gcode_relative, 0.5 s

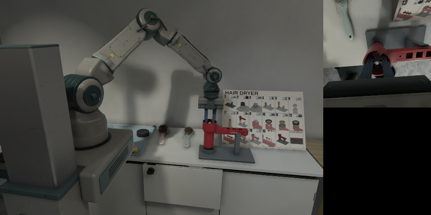R 444 -408 163, 0 0 -100, 2 -100 0, 22. Base. Camera -568 -400 557, 93 20 -31, 21 -98 -2

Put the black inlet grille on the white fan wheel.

G91 G1 X5.8 Y31.3 Z50.3
